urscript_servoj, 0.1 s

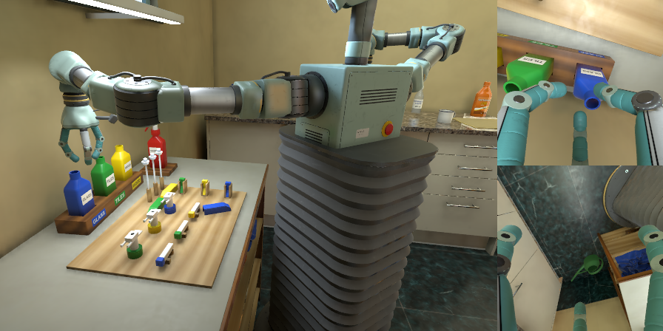R joints 0 116 15 126 -93 104 96, 306 -387 312, 0 0 -100, 0 100 0, 142, tips 0 -82 147, 71 41 147, -71 41 147. L joints 82 88 -70 71 -138 124 125, 340 697 205, 1 1 -100, -99 -10 -2, 39, tips 0 27 146, 24 -14 147, -24 -14 147. Torso joints 394. Base. Camera -569 703 494, 80 -48 -36, -51 -86 2
servoj([-0.0006, 2.0218, 0.2609, 2.2037, -1.6261, 1.8089, 1.6801]) # right
rq_move(0) # right
set_thumb([0.000, -0.082, 0.147]) # right
set_index([0.071, 0.041, 0.147]) # right
set_middle([-0.071, 0.041, 0.147]) # right
servoj([1.4229, 1.5331, -1.2152, 1.2336, -2.4148, 2.1708, 2.1738]) # left
rq_move(185) # left
set_thumb([0.000, 0.027, 0.146]) # left
set_index([0.024, -0.014, 0.147]) # left
set_middle([-0.024, -0.014, 0.147]) # left
set_torso([0.394])
set_base([0.000, 0.000, 0.0000])

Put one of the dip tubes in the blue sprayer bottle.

servoj([-0.0026, 2.0224, 0.2624, 2.2032, -1.6252, 1.8079, 1.6808]) # right
servoj([1.3996, 1.5546, -1.2131, 1.4726, -2.3622, 2.1771, 1.9774]) # left
rq_move(184) # left
set_thumb([0.000, 0.028, 0.146]) # left
set_index([0.025, -0.014, 0.147]) # left
set_base([0.000, 0.000, -0.0001])
